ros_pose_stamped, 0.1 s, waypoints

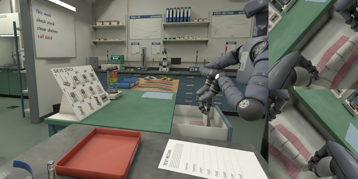R 319 -90 819, -17 -4 -98, 96 20 -18, 0, tips 13 39 125, 20 50 126, 3 50 126, -12 47 122, -27 49 110. L 318 102 820, -17 4 -99, -96 21 17, 0, tips 15 -40 125, 21 -52 126, 5 -50 127, -13 -47 122, -28 -49 110. Base. Camera 469 1260 1150, 25 -95 -18, -97 -26 1
right_pose: {position: {x: 0.3187, y: -0.0896, z: 0.8194}, orientation: {x: -0.629, y: -0.772, z: 0.070, w: 0.055}}
right_gripper: {position: 0.0000}
right_thumb: {thumb_x: 0.0134, thumb_y: 0.0389, thumb_z: 0.1250}
right_index: {index_x: 0.0204, index_y: 0.0501, index_z: 0.1255}
right_middle: {middle_x: 0.0027, middle_y: 0.0500, middle_z: 0.1257}
right_ring: {ring_x: -0.0125, ring_y: 0.0467, ring_z: 0.1219}
right_little: {little_x: -0.0272, little_y: 0.0488, little_z: 0.1095}
left_pose: {position: {x: 0.3182, y: 0.1021, z: 0.8203}, orientation: {x: 0.624, y: -0.777, z: -0.066, w: 0.053}}
left_gripper: {position: 0.0000}
left_thumb: {thumb_x: 0.0152, thumb_y: -0.0401, thumb_z: 0.1253}
left_index: {index_x: 0.0212, index_y: -0.0522, index_z: 0.1261}
left_middle: {middle_x: 0.0051, middle_y: -0.0504, middle_z: 0.1271}
left_ring: {ring_x: -0.0128, ring_y: -0.0465, ring_z: 0.1220}
left_little: {little_x: -0.0279, little_y: -0.0494, little_z: 0.1097}
base: {forward: 0.0000, left: 0.0000, turn_left: 0.000}

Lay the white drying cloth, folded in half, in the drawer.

right_pose: {position: {x: 0.3194, y: -0.0891, z: 0.8233}, orientation: {x: -0.629, y: -0.773, z: 0.067, w: 0.053}}
right_thumb: {thumb_x: 0.0194, thumb_y: 0.0764, thumb_z: 0.1056}
right_index: {index_x: 0.0191, index_y: 0.0290, index_z: 0.1157}
right_middle: {middle_x: 0.0047, middle_y: 0.0398, middle_z: 0.1203}
right_ring: {ring_x: -0.0124, ring_y: 0.0474, ring_z: 0.1219}
right_little: {little_x: -0.0271, little_y: 0.0492, little_z: 0.1091}
left_pose: {position: {x: 0.3199, y: 0.1025, z: 0.8241}, orientation: {x: 0.624, y: -0.777, z: -0.067, w: 0.053}}
left_thumb: {thumb_x: 0.0199, thumb_y: -0.0787, thumb_z: 0.1049}
left_index: {index_x: 0.0192, index_y: -0.0310, index_z: 0.1160}
left_middle: {middle_x: 0.0047, middle_y: -0.0369, middle_z: 0.1192}
left_little: {little_x: -0.0277, little_y: -0.0503, little_z: 0.1096}
